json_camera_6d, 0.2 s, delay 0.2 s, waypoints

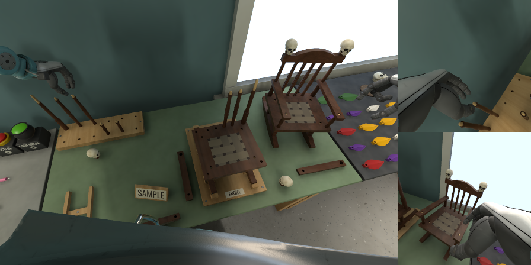R 497 -79 543, -42 53 74, -7 -83 55, 39, tips 15 9 124, 15 84 125, 6 44 75. L -467 -155 657, 0 55 84, -2 84 -55, 22, tips 15 -28 124, 24 -65 126, 7 -66 126. Base. Camera 1459, 0 -55 -84
{"right": {"position": [0.497, -0.079, 0.543], "rotation": [-0.903, -0.185, -0.387, -0.068, -0.830, 0.554], "gripper": 0.039, "thumb": [0.015, 0.009, 0.124], "index": [0.015, 0.084, 0.125], "middle": [0.006, 0.044, 0.075]}, "left": {"position": [-0.467, -0.155, 0.657], "rotation": [1.000, 0.019, -0.014, -0.024, 0.837, -0.547], "gripper": 0.022, "thumb": [0.015, -0.028, 0.124], "index": [0.024, -0.065, 0.126], "middle": [0.007, -0.066, 0.126]}, "base": [0.000, 0.000, 0.000]}

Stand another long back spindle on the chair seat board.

{"right": {"position": [0.497, -0.078, 0.544], "rotation": [-0.903, -0.192, -0.386, -0.058, -0.834, 0.549], "gripper": 0.039, "thumb": [0.015, 0.009, 0.124], "index": [0.015, 0.083, 0.125], "middle": [0.006, 0.044, 0.075]}, "left": {"position": [-0.468, -0.154, 0.660], "rotation": [1.000, 0.020, -0.012, -0.023, 0.837, -0.546], "gripper": 0.022, "thumb": [0.015, -0.029, 0.124], "index": [0.024, -0.066, 0.126], "middle": [0.007, -0.066, 0.126]}, "base": [0.000, 0.000, 0.000]}
